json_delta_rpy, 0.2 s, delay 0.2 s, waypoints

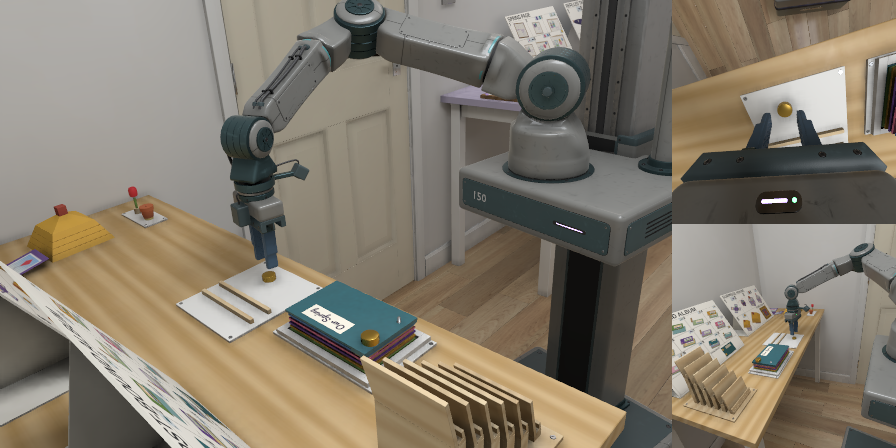R 578 -201 51, 0 0 -100, 1 100 0, 36. Base. Camera 939 646 515, -47 -78 -41, -83 55 -9

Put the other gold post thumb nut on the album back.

{"arm": {"position": {"x": 0.4, "y": 1.3, "z": -8.0}, "rotation": {"roll": 0.0, "pitch": 0.0, "yaw": -0.1}}}
